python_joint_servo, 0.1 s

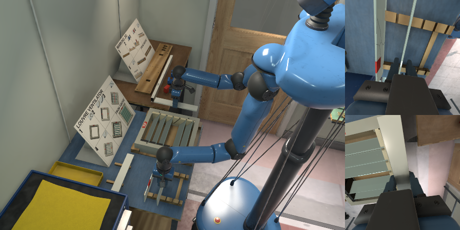R joints -28 35 61 0 -95 4, 572 46 132, 1 0 -100, 42 -91 0, 38. L joints 49 -1 99 0 -98 -114, 311 476 59, 0 -1 -100, -91 -42 0, 22. Torso joints 801. Base. Camera -147 1104 1292, 41 -58 -70, -78 -62 6
right.servo_j([-0.490, 0.602, 1.068, 0.000, -1.664, 0.061])
right.gripper.move(0.038)
left.servo_j([0.847, -0.022, 1.731, 0.004, -1.712, -1.985])
left.gripper.move(0.022)
torso.move(0.801)
base.move(0.000, 0.000, 0.000)

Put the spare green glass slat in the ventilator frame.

right.servo_j([-0.489, 0.601, 1.071, 0.000, -1.666, 0.061])
right.gripper.move(0.000)
left.servo_j([0.848, -0.026, 1.724, 0.003, -1.697, -1.987])
